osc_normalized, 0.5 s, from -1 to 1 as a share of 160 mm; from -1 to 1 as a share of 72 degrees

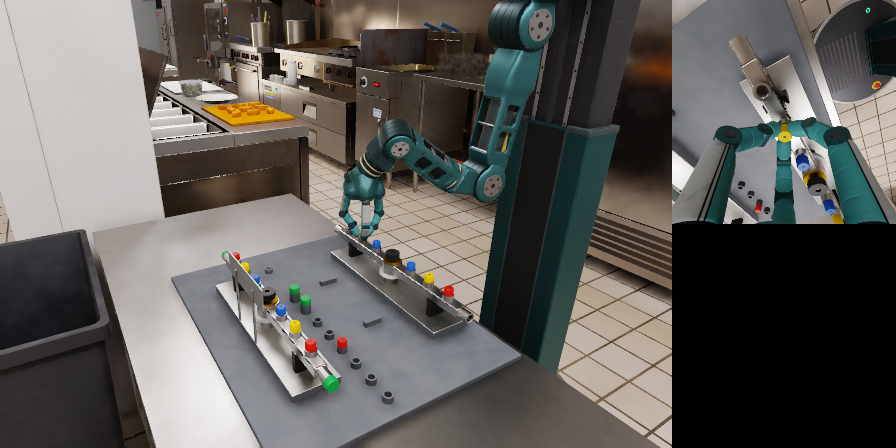R 404 -82 103, 0 0 -100, -58 81 0, 10, tips 0 -12 150, 12 7 150, -12 7 150. Base. Camera 937 762 571, -44 -80 -41, -88 48 0

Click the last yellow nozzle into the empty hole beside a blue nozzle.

[-0.001, 0.000, 0.081, 0.000, 0.000, 0.000, 0.51, 0.000, 0.000, 0.000, 0.000, 0.000, 0.000, 0.000, 0.000, 0.000, 0.000, 0.000, 0.000]
